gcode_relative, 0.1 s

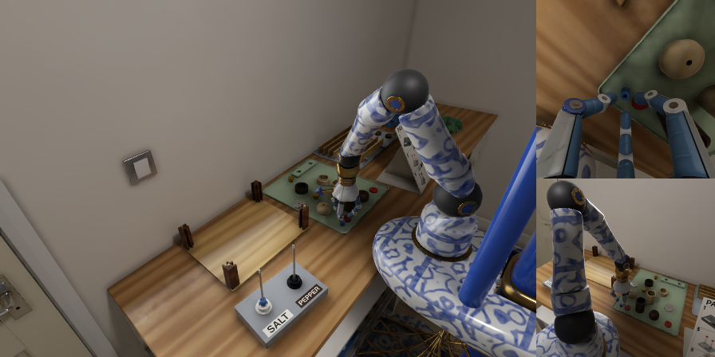R 375 18 53, 0 -1 -100, 24 -97 1, 29, tips 0 -23 147, 20 11 146, -19 11 147. Base. Camera -47 794 812, 59 -58 -56, -72 -69 -6

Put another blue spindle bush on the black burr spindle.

G91 G1 X0.0 Y0.5 Z-4.6 A0.0 B0.0 C0.0 S29.2
